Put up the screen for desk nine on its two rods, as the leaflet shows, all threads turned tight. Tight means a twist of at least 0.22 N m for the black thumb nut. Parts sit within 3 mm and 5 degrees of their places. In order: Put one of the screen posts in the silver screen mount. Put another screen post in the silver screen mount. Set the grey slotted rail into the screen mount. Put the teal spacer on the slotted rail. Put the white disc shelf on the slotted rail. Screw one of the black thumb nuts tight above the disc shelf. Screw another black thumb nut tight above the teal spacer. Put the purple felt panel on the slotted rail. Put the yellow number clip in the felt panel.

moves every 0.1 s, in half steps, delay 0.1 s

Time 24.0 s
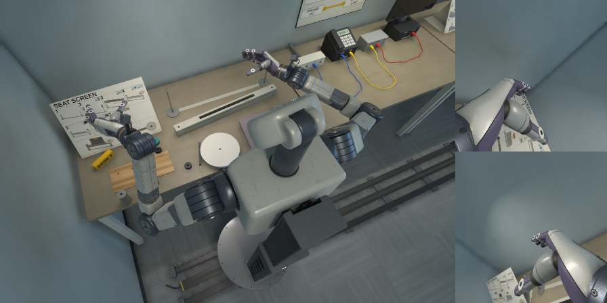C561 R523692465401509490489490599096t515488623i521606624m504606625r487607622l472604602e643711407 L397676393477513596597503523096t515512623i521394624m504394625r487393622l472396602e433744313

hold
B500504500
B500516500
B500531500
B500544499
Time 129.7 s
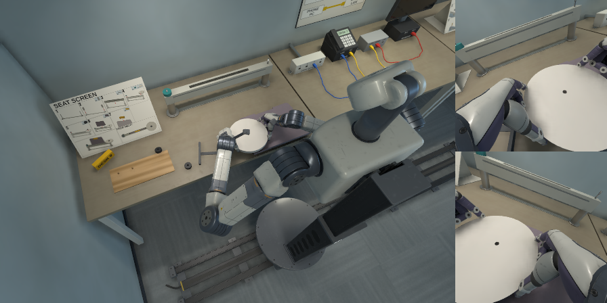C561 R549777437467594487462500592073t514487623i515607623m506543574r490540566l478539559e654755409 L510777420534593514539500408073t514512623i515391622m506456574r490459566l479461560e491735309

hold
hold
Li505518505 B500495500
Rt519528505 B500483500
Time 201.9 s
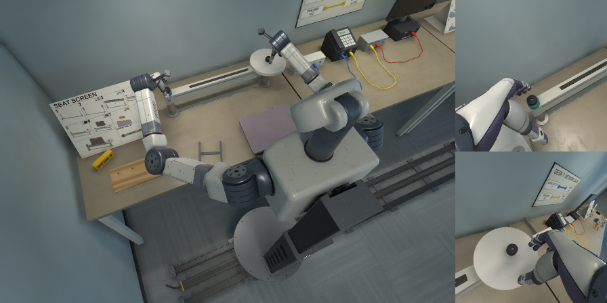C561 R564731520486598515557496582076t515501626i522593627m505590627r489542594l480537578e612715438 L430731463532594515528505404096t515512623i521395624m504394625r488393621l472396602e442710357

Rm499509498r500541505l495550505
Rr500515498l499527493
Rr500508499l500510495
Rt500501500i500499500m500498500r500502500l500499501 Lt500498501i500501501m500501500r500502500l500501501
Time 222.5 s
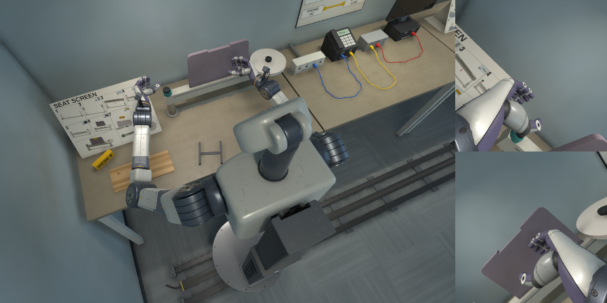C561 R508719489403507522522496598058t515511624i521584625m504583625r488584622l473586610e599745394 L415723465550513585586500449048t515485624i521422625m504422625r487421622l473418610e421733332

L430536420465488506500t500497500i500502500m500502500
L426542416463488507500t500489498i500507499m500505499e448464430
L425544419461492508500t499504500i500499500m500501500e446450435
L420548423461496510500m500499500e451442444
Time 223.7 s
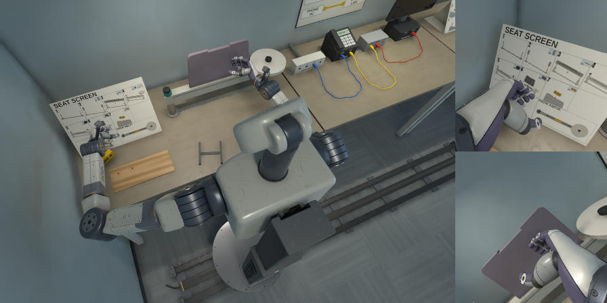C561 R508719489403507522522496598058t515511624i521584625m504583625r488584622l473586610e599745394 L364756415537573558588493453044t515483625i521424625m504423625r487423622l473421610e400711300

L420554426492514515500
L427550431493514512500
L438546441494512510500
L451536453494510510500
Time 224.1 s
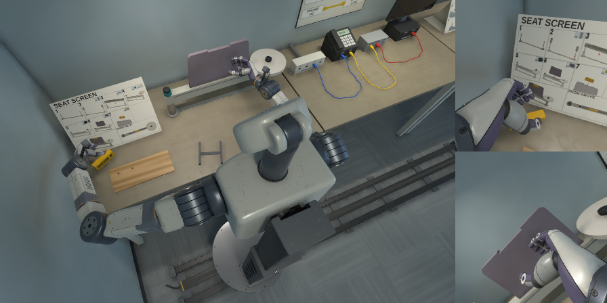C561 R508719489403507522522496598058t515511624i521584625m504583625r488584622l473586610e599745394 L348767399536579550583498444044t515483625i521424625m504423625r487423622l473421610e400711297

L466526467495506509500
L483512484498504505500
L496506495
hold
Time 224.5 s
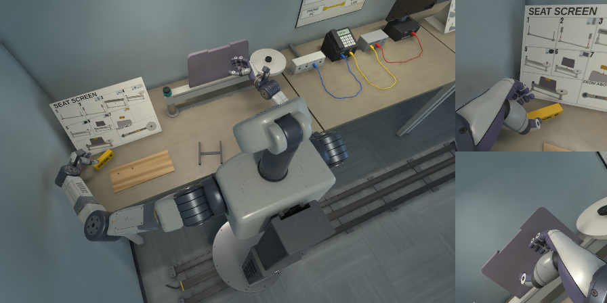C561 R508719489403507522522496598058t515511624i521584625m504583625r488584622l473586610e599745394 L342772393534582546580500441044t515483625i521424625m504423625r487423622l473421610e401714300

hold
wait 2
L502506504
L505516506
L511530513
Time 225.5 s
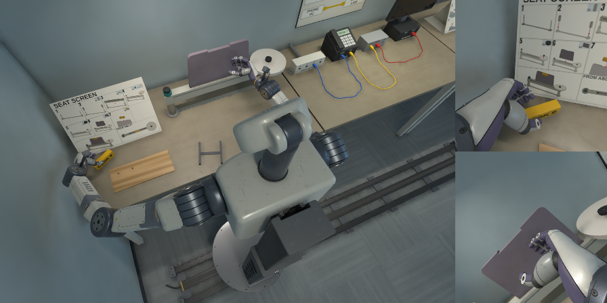C561 R508719489403507522522496598058t515511624i521584625m504583625r488584622l473586610e599745394 L345780396534582546580500440044t515483625i521424625m504423625r487423622l473421610e404719304

L507524510
L503512505
hold
hold
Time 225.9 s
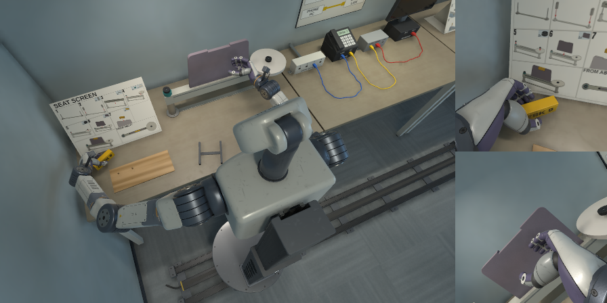C561 R508719489403507522522496598058t515511624i521584625m504583625r488584622l473586610e599745394 L346785399534582546580500440044t515483625i521424625m504423625r487423622l473421610e406722308

L502500499t500493500i500506500m500505500r500506500l500504500
Lt500487500i500512500m500512500r500512500l500510500
Lt500488500i500512500r500512500l500510500
Lt500488500i500512500m500512500r500512500l500510500
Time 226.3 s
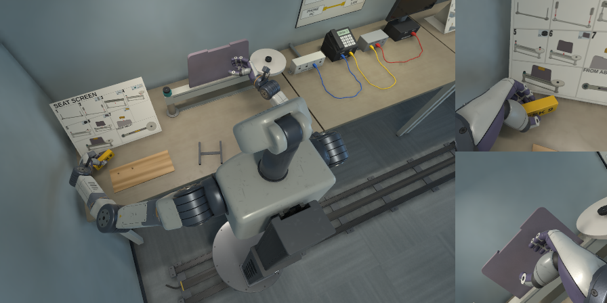C561 R508719489403507522522496598058t515511624i521584625m504583625r488584622l473586610e599745394 L346785399534582546580500441027t515474625i521432625m504431625r487432622l473428610e406722308

Lt500498499i500501500m500501500r500505500l500507500
Lt501487496i499505498m500501499
Lt502475491i499510496m500502498r501503499
Lt503471488i499514494m500506497r501504498
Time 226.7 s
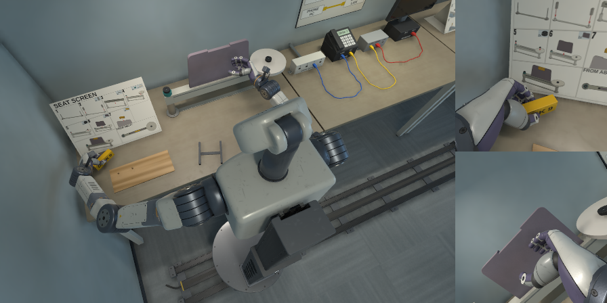C561 R508719489403507522522496598058t515511624i521584625m504583625r488584622l473586610e599745394 L346785399534582546580500441020t516470624i521435625m504435625r487437622l473436610e406722308

Lt502474489i500515494r501505498
Lt501473489i500518494m500508497l499502500
Lt500474490i500519494r500504499
hold
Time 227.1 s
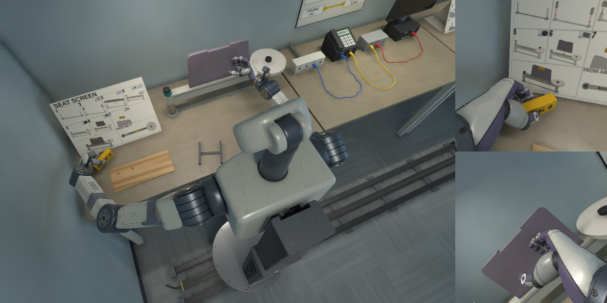C561 R508719489403507522522496598058t515511624i521584625m504583625r488584622l473586610e599745394 L346785399534582546580500441018t517468624i521435625m504436624r488438622l472438610e406722308

hold
L500492500
L500484500
L500474500
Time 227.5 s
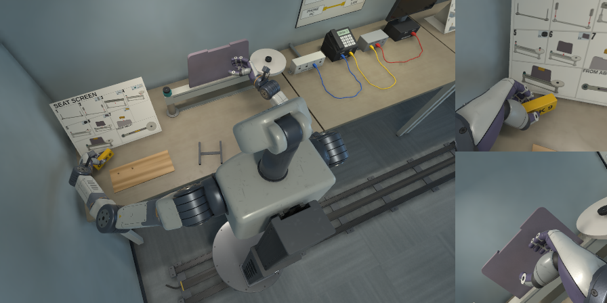C561 R508719489403507522522496598058t515511624i521584625m504583625r488584622l473586610e599745394 L346784399534582546580500441018t516469624i521435625m504436624r487438622l472438610e405722307

L498468501
L498468501
L500470500e486478485
L500482500499500498500e491484491
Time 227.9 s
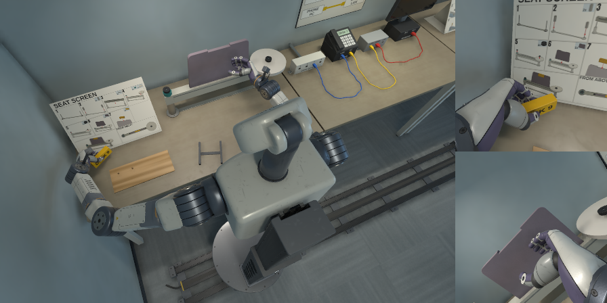C561 R508719489403507522522496598058t515511624i521584625m504583625r488584622l473586610e599745394 L346778399534582546580500441018t516469624i521435625m504436624r487438622l472438610e404719304

Lt499473489m501507498
hold
hold
hold
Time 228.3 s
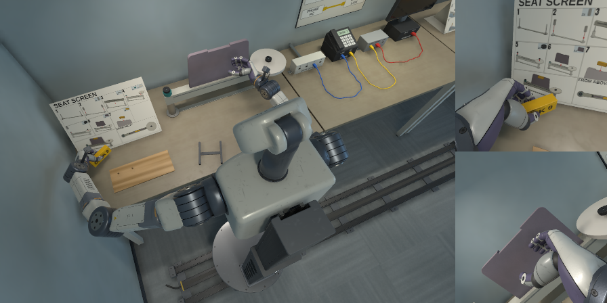C561 R508719489403507522522496598058t515511624i521584625m504583625r488584622l473586610e599745394 L346777399534582546580500441018t516469624i521436625m504436625r487438622l472438610e402717303

hold
L502500499
hold
hold
L500500500
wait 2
Lt498473489i499517494r501505498l501501499 B500496500
B500485500
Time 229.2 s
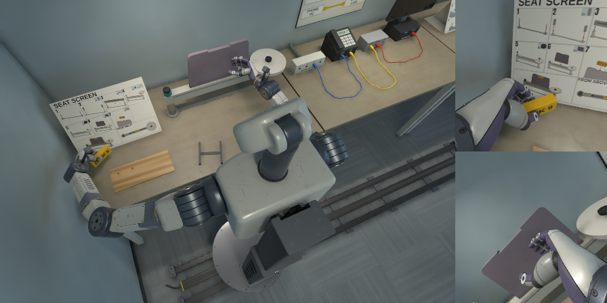C561 R508719489403507522522496598058t515511624i521584625m504583625r488584622l473586610e599745394 L346777399534582546580500441018t516469624i521436625m504436625r487438622l472438610e402717303

B500469500
B500455500
B500447499
L506496504 B500445499
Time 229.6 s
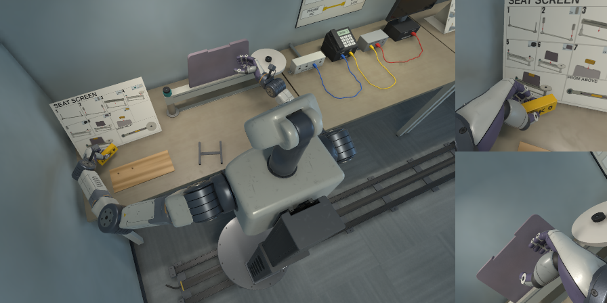C561 R518719493403507522522496597058t515511624i521584625m504583625r488584622l473586610e609745399 L356777403535582546580499441018t516469624i521436625m504436625r488438622l473438609e413717308

B500449499
B500459500
B500473500
B500489500
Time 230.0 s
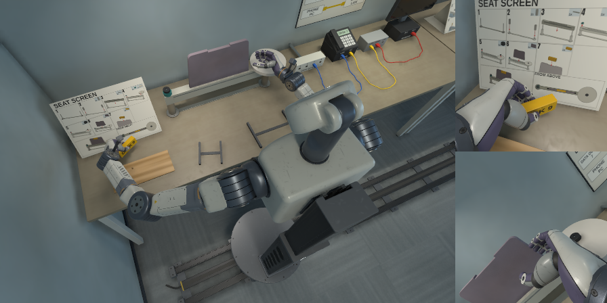C561 R540719502403507522522496597058t515511624i521584625m504583625r488584622l473586610e630745407 L378777413534582546580500440018t516469624i521436625m504436625r488438622l473438609e433717317

hold
hold
hold
hold
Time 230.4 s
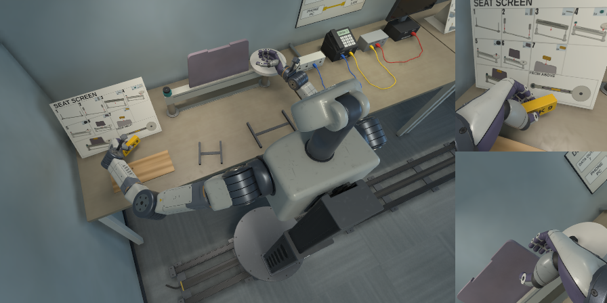C561 R541719503403507522522496597058t515511624i521584625m504583625r488584622l473586610e632745408 L379777413535582546580499440018t516469624i521436625m504436625r488438622l473438609e436717318

hold
hold
hold
hold
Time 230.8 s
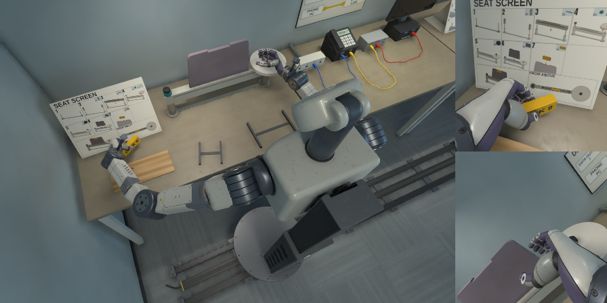C561 R542719503403507522522496597058t515511624i521584625m504583625r488584622l473586610e632745408 L380777414534582546580500440018t516469624i521436625m504436625r488438622l473438609e436717318

hold
L507492505
L516484515503502501500
L530470525504506503500
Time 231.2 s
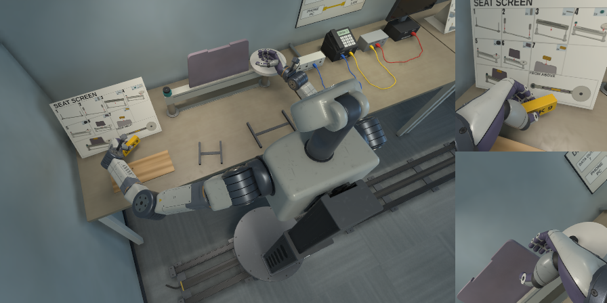C561 R542719503403507522522496597058t515511624i521584625m504583625r488584622l473586610e632745408 L380776414535582546580499440018t516469624i521436625m504436625r488438622l473438609e436717318

L542454537504510505500
L556438551507512505500
L567428561509514505500t498474490l500501500
L571424564509514505500
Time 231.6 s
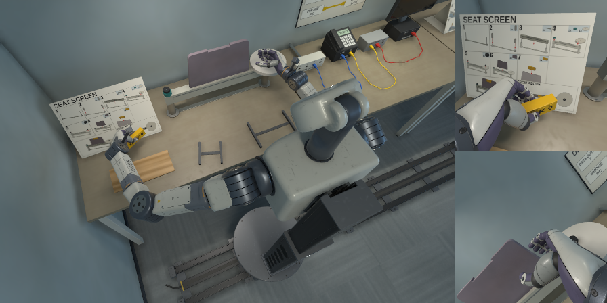C561 R542719503403507522522496597058t515511624i521584625m504583625r488584622l473586610e632745408 L389767422535581547576504436018t516469624i521436625m504436625r488438622l473438609e434714316

L573424564510514506500
L576422565510514506500
L576422565508516507500
L577424563508516507500e496490533
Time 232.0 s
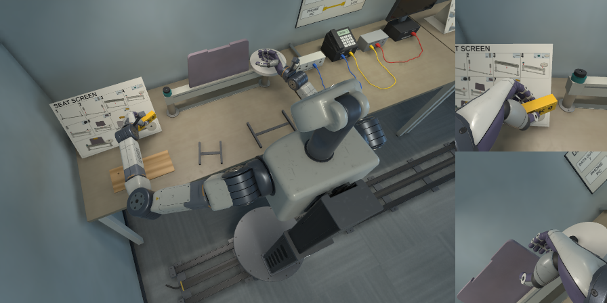C561 R542719503403507522522496597058t515511624i521584625m504583625r488584622l473586610e632745408 L405751436536580548569512429018t515470624i521436625m504437625r488438622l472438609e433711318

L578424560508516507500
L582424558508518507500
L585426557508518507500
L584426555508518507500
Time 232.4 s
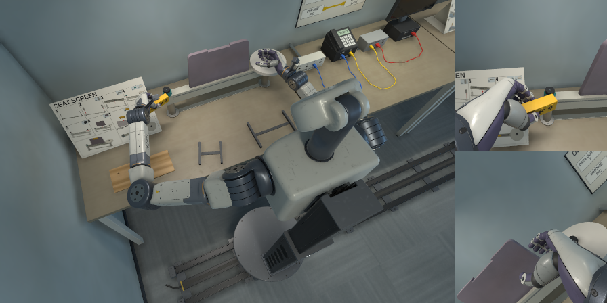C561 R542719503403507522522496597058t515511624i521584625m504583625r488584622l473586610e632745408 L422734449537579548559520422018t515470624i521436625m504437625r488438622l472438609e433710326

L584428555508518507500
L585426557508520507500
L584428555509518509500
L584428555509518509500
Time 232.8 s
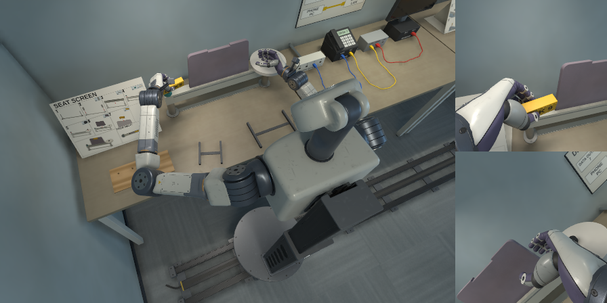C561 R542719503403507522522496597058t515511624i521584625m504583625r488584622l473586610e632745408 L440719461539579547546528416018t515470624i521436625m504437625r488438622l472438609e434709338

L588430557507516510500e518478574
L587436560506514508500
L590440563506510508500
L593452564505506511500
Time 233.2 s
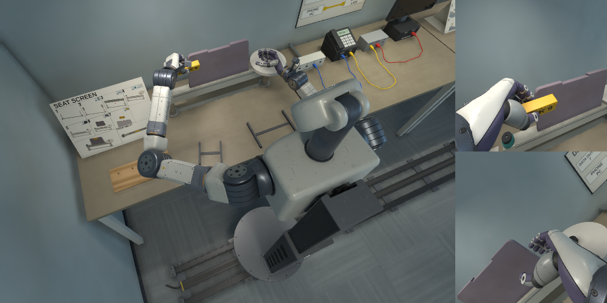C561 R542719503403507522522496597058t515511624i521584625m504583625r488584622l473586610e632745408 L459703474540579547533535413018t515470624i521436625m504437625r488438622l472438609e438706354

L597456567505504511500
L596460569503502512500
L596462569503502512500
L590470563503502510500
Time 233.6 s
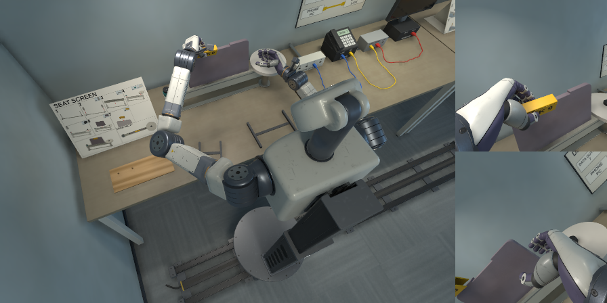C561 R542719503403507522522496597058t515511624i521584625m504583625r488584622l473586610e632745408 L479694488535580548527540413018t515470624i521436625m504437625r488438622l472438609e448701371

L577482554502502508500e552474557
L555496540503500505500e537484535
L537506526503500505500
L518514514
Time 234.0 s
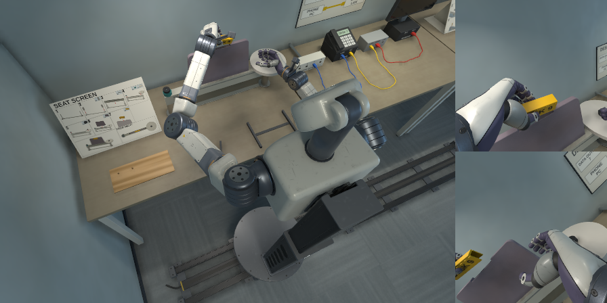C561 R542719503403507522522496597058t515511624i521584625m504583625r488584622l473586610e632745408 L495690500531582549523543413018t515470624i521436625m504437625r488438622l472438609e459696384

L506516504
L500512500
hold
hold
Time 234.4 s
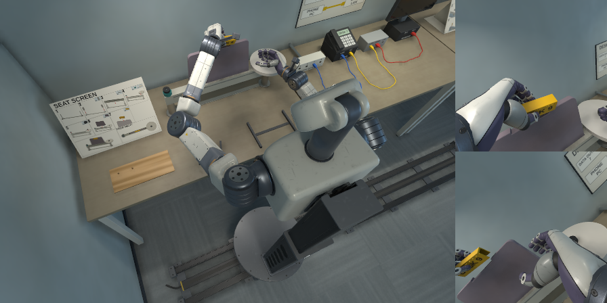C561 R542719503403507522522496597058t515511624i521584625m504583625r488584622l473586610e632745408 L498693502529582549523544413018t515470624i521436625m504437625r488438622l472438609e462697386

L499500498
hold
L497506499498500496500
L495512503499500494500
L496516502501500497500
